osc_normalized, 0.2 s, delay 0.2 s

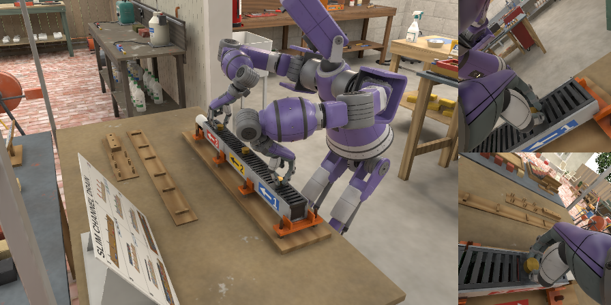R 452 -201 131, 0 -1 -100, 83 -55 1, 16, tips 8 29 123, 26 59 124, 11 61 125, -10 43 56. L 496 245 131, -1 0 -100, 99 -11 -1, 9, tips 19 -34 122, 22 -53 122, 6 -64 125, -10 -43 55. Base. Camera 1104 971 728, -45 -76 -47, -86 51 0

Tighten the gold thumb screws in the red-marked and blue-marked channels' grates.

[0.000, 0.000, 0.000, 0.000, 0.000, 0.000, 1.00, 0.000, 0.000, 0.000, 0.000, 0.000, 0.000, 0.000, 0.000, 0.000, 0.000, 0.000, 0.000, 0.000, 0.000, 0.000, 0.000, 0.000, 0.000, 1.00, -0.007, 0.001, 0.003, 0.000, -0.013, 0.010, 0.000, 0.000, 0.000, 0.000, 0.000, 0.000, 0.000, 0.000, 0.000]
